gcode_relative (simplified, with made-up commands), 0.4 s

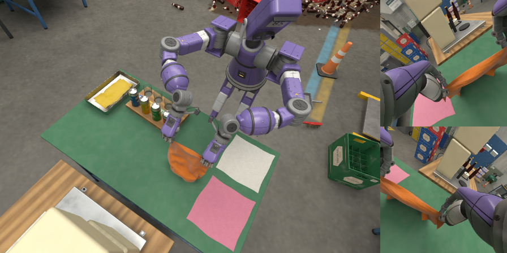R 650 -100 169, 1 1 -100, 100 -1 1, 0, tips 17 44 124, 22 57 124, 3 49 126, -13 47 122. L 651 95 166, 1 0 -100, -100 2 -1, 0, tips 18 -41 123, 21 -59 124, 5 -50 127, -13 -50 122. Base. Camera 1026 172 1035, -48 -23 -85, -53 85 6

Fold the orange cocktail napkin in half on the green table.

T1 G91 G1 X-28.6 Y0.8 Z-25.9
T2 G91 G1 X-28.1 Y0.6 Z-24.9
